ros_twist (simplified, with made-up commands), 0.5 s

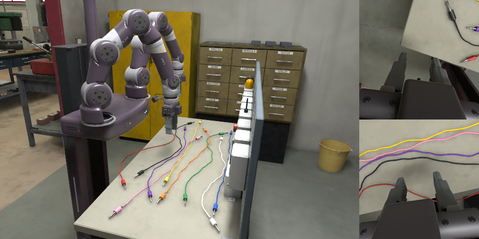R 298 18 136, 4 0 -100, -11 -99 0, 48. L 193 510 174, 5 1 -100, 17 -98 0, 42. Base. Camera 615 -1034 591, -24 91 -35, 96 27 2

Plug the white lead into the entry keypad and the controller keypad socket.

right_twist: {linear: {x: 0.118, y: -0.194, z: -0.029}, angular: {x: -0.04, y: -0.17, z: -0.39}}
right_gripper: {position: 0.027}
left_twist: {linear: {x: 0.152, y: -0.126, z: -0.047}, angular: {x: 0.06, y: -0.16, z: 0.63}}
left_gripper: {position: 0.027}
cmd_vel: {linear: {x: 0.000, y: 0.000}, angular: {z: 0.000}}
